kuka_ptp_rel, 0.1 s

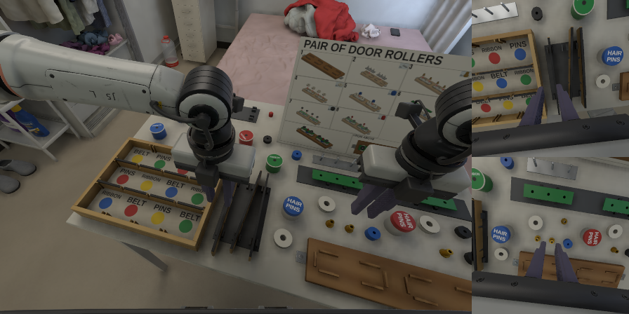R joints 95 70 -99 133 -92 86 -102, 329 -269 94, 0 -1 -100, -26 -97 1, 21. L joints 98 20 -101 113 -87 79 -104, 358 36 90, 0 0 -100, -27 -96 0, 28. Torso joints 304. Base. Head 0 52. Camera 145 0 506, 62 0 -79, 0 -100 0

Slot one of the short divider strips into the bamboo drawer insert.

R: PTP_REL {A1 0.02, A2 -0.02, A3 0.01, A4 0.04, A5 0.00, A6 0.02, A7 0.06}
L: PTP_REL {A1 -1.26, A2 -0.89, A3 -0.91, A4 -0.72, A5 -1.48, A6 -0.89, A7 0.40}
